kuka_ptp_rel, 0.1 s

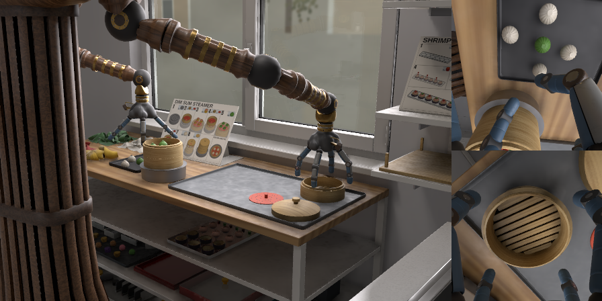R joints 66 71 -101 59 78 -70 -96, 682 -667 83, 0 0 -100, -6 100 0, 185, tips 0 -102 179, 103 0 179, 0 103 179, -103 0 179. L joints 44 78 -112 104 72 -73 -72, 615 179 132, -2 1 -100, 74 67 -1, 43, tips 0 31 179, 146 0 158, 0 -31 179, -146 0 158. Torso joints 490. Base. Camera -1127 -1369 670, 82 52 -25, 53 -85 0

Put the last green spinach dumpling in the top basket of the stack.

R: PTP_REL {A1 0.04, A2 0.06, A3 0.02, A4 0.10, A5 0.02, A6 -0.06, A7 0.04}
R: GRIP(185.2)
L: PTP_REL {A1 0.08, A2 -0.71, A3 -0.77, A4 -3.04, A5 0.24, A6 1.18, A7 -2.94}
L: GRIP(42.8)
SET_torso({t1 -0.9})
